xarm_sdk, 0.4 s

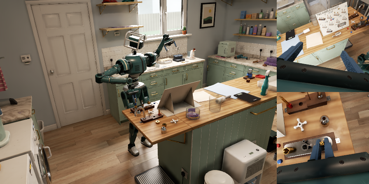R 404 -340 996, 50 -13 -85, -24 -97 0, 10. L 205 431 1379, 73 -37 -57, -63 -69 -36, 110. Base. Camera 1794 -1426 1811, -72 58 -38, 65 76 -6
right.set_servo_cartesian([403.9, -340.0, 995.8, 179.8, -31.4, -14.0])
right.set_gripper_position(81)
left.set_servo_cartesian([204.5, 431.5, 1378.7, -147.9, -47.5, -67.4])
left.set_gripper_position(850)
base.move(0.0, 0.0, 0.0)

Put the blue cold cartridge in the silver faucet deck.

right.set_servo_cartesian([404.9, -340.7, 967.9, 179.8, -31.4, -14.0])
right.set_gripper_position(2)
left.set_servo_cartesian([204.4, 431.5, 1378.6, -147.8, -47.6, -67.5])
base.move(0.1, 0.0, 0.0)
